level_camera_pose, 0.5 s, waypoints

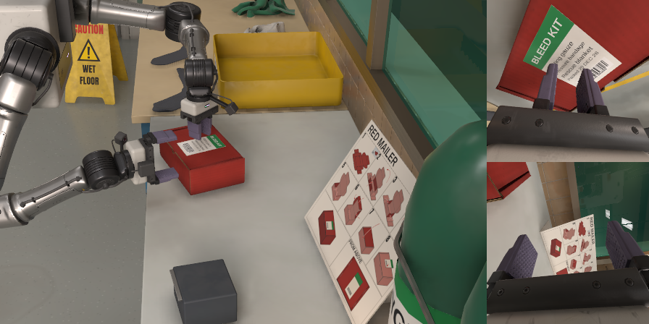R -169 864 1530, 90 0 43, 0 -100 0, 94. L -112 916 1752, -1 100 0, -63 0 -77, 28. Camera 1827, 0 50 87, 100 -1 0
R458716632590500543500400500094 L472729688499600500437500423028

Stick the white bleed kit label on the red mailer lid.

R458716633 L473736686500600500437500423000
